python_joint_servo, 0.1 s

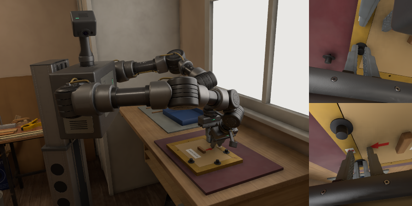R joints 94 8 -117 60 -46 44 41, 604 -20 43, -22 50 -83, -90 -43 -2, 26. L joints 101 -2 -117 69 -68 20 98, 586 39 43, 0 0 -100, -90 -43 0, 12. Torso joints 673. Base. Camera 414 -1068 556, -7 96 -28, 100 6 -5
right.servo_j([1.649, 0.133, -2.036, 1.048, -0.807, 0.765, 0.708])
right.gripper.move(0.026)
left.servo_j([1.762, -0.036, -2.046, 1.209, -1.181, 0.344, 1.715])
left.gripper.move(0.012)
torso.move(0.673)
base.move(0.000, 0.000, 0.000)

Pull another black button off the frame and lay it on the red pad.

right.servo_j([1.628, 0.107, -2.056, 1.013, -0.806, 0.779, 0.702])
left.servo_j([1.775, -0.039, -2.044, 1.193, -1.191, 0.365, 1.702])
left.gripper.move(0.000)
torso.move(0.672)
